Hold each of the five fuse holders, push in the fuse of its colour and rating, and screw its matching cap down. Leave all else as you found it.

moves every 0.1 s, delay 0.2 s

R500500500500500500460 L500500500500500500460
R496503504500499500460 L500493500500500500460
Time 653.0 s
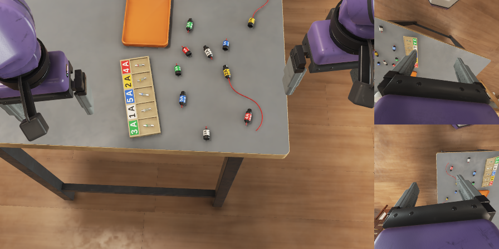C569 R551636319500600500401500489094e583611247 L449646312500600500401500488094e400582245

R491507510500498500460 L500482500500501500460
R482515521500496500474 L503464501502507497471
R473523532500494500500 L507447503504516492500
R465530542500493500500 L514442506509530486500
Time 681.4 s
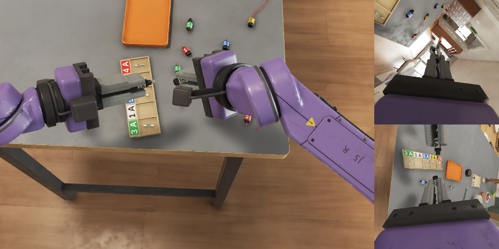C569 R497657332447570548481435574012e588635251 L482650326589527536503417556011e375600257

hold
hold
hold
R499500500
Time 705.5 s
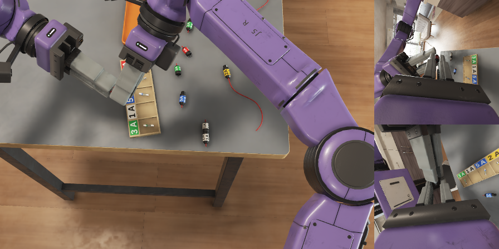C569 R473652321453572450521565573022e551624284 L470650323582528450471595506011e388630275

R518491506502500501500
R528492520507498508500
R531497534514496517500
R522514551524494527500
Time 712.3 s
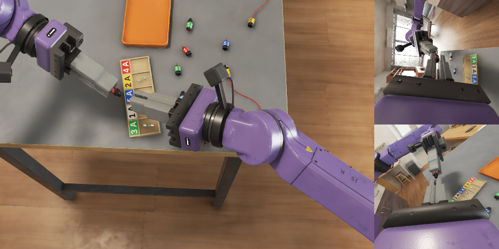C569 R479651319410523536542528587004e592643244 L470650323582529450471595506011e388630275

R493497504
R494497503
R495498503
R496498503500501500500
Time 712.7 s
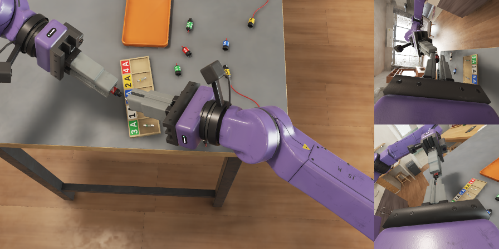C569 R477650319410523536542528587004e591643246 L470650323582529450471595506011e388630275

R496499503
R496499502
hold
hold
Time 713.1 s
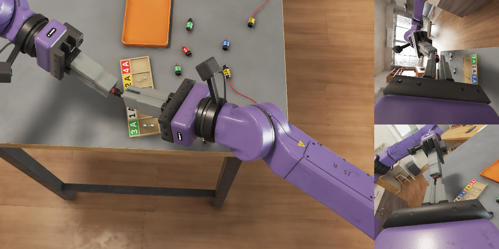C569 R476650320410523537542528586004e590643248 L470650323582529450471595506011e388630275

hold
hold
R498499501
R496498502
R494497504
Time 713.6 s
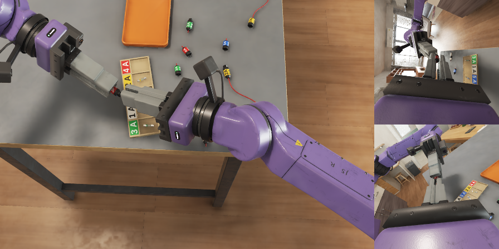C569 R475650321410523537542528586004e590643248 L470650323582529450471595506011e388630275

R492497505
R491497505
R491497505
R492497505
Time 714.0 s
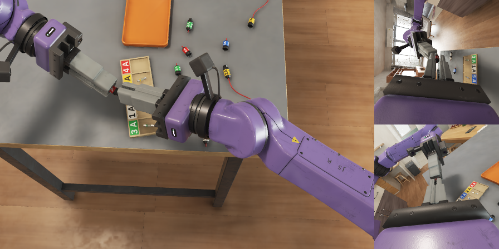C569 R473649322410523537542528586004e589643250 L469650324582529451471595506011e388630275

R494497504
R495498503
hold
hold
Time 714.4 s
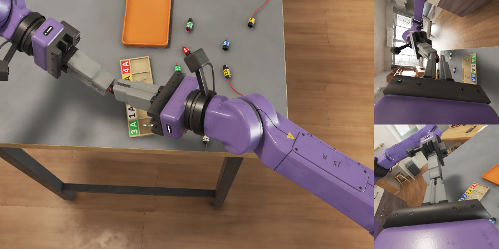C569 R472648323410524537542528586004e588643252 L468650324582529451471595506011e388630275

hold
R501500499
R504501497501500501510 L505501497500501500500
R504501497501500501509
hold
R502501499
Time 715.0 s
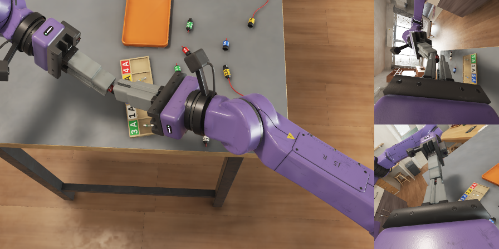C569 R472648323410524537542528586004e588643252 L469650324582529451471595506011e388630275

R502501499500500500515
R510503495499500500500
R520507491495501500500
R532513492480506501500 L500500499
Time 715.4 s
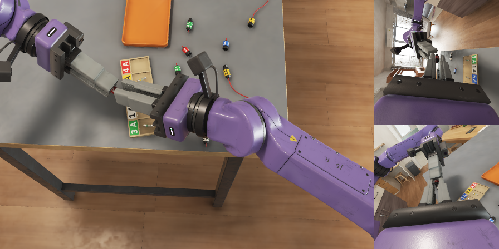C569 R473649322410523537542527586015e589643251 L470650324582529450471595506011e388630275

R539518497464511501500 L500500499499500501500
R538520509448518500500 L500500499493498505500
R532520519438523500500 L500500500485495509500
R525519527434530499500 L500500500473490517500
